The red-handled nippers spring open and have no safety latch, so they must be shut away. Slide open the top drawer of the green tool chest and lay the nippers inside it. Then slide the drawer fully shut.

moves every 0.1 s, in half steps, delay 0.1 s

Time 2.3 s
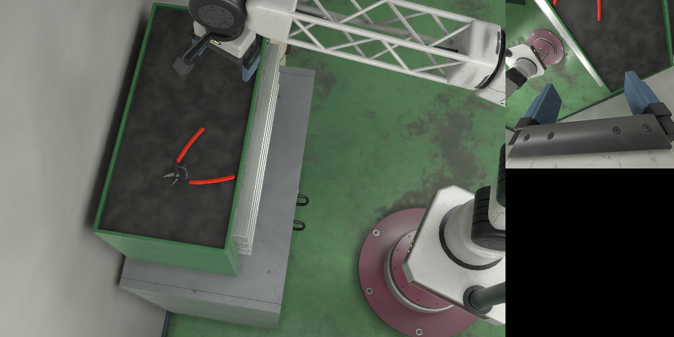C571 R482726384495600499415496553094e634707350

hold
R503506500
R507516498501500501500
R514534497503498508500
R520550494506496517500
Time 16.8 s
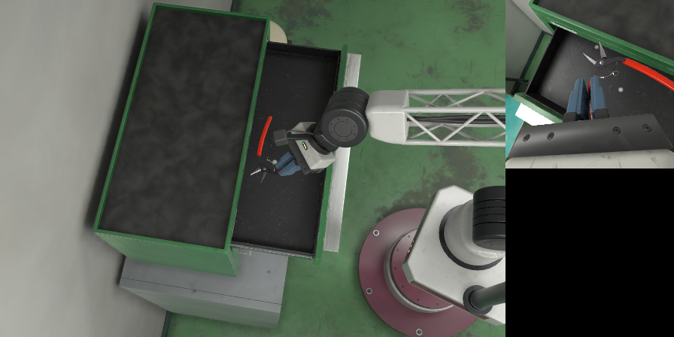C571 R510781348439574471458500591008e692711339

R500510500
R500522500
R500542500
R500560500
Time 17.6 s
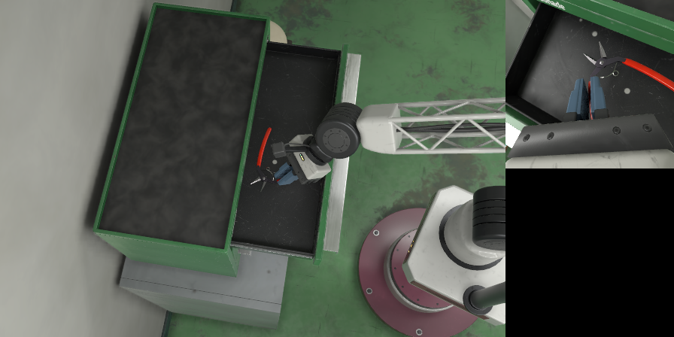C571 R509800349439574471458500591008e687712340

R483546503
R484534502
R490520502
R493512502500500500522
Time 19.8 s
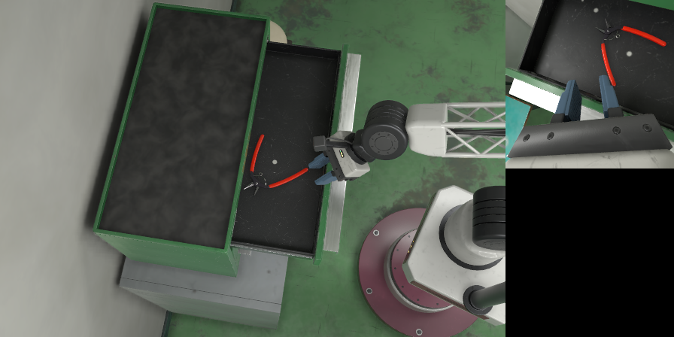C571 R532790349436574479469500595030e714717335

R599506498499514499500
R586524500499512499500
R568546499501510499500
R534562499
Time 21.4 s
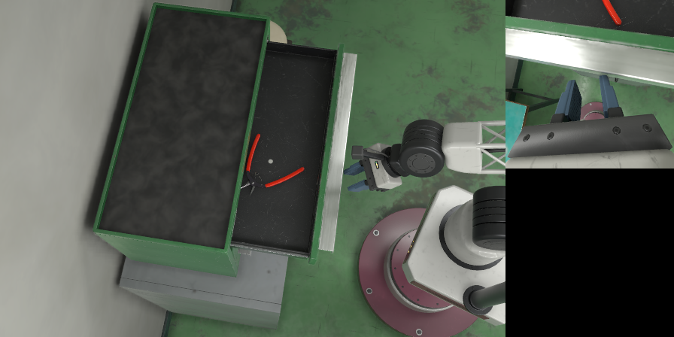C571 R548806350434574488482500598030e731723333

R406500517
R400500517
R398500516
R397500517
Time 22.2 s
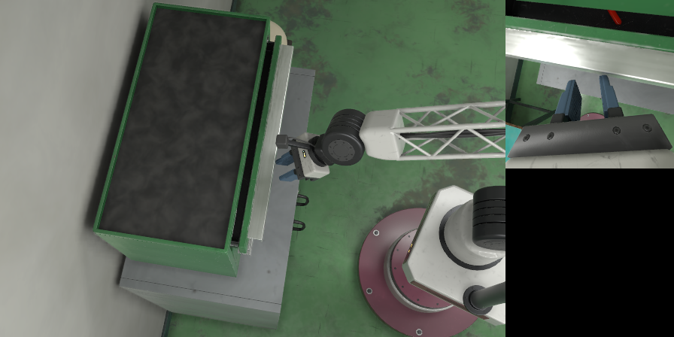C571 R507806357434574488482500598030e684711340

R466500506
R479500505
R487500502
hold
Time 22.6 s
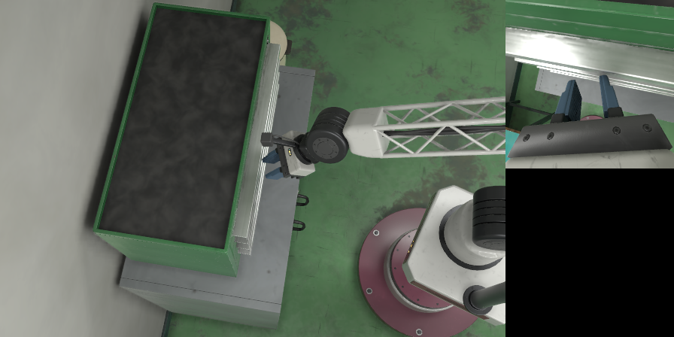C571 R502806358434574488482500598030e679711341

hold
R508492497
R525484494499500501540
R554472491499500501540
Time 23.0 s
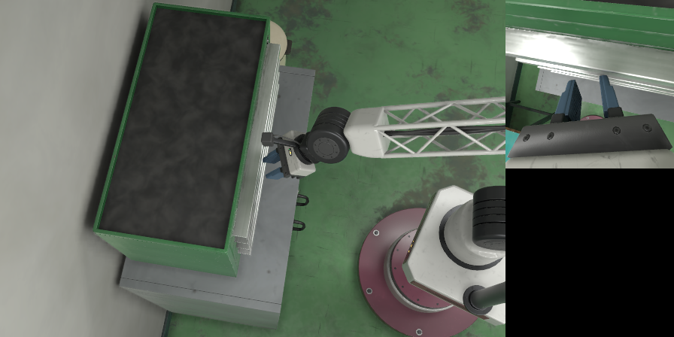C571 R503805357434574488482500598030e679710341

R573464487500500500540
R585458484501500499540
R583458486500500500540
R563468489500500500538
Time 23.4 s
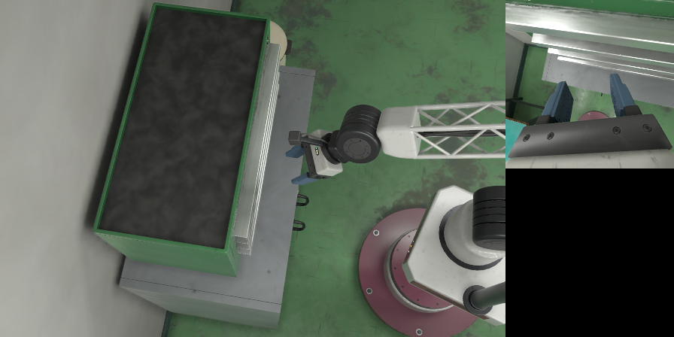C571 R521796354433574488482500598070e702713337

R539480494
R517492497
hold
R500500500
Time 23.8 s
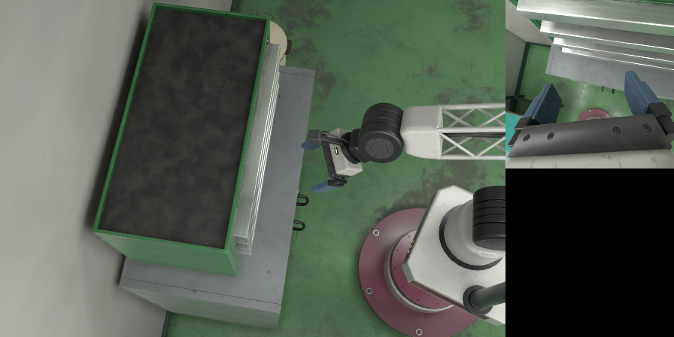C571 R526794353433574488482500598094e709715336

hold
hold
hold
hold
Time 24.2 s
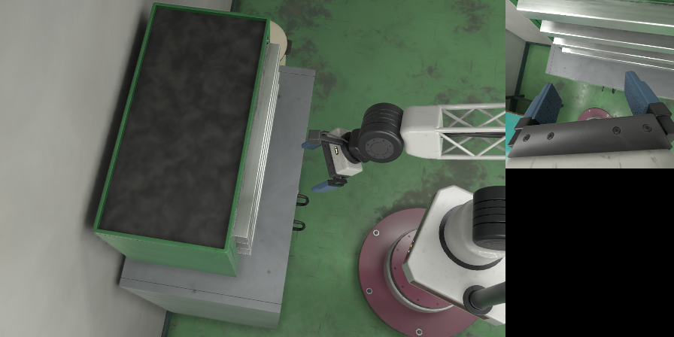C571 R526794353433574488482500598094e709715336

hold
hold
hold
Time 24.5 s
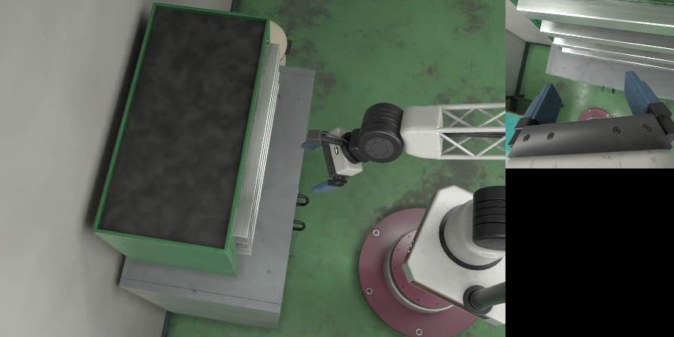C571 R526794353433574488482500598094e709715336

hold
hold
hold
hold
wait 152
done
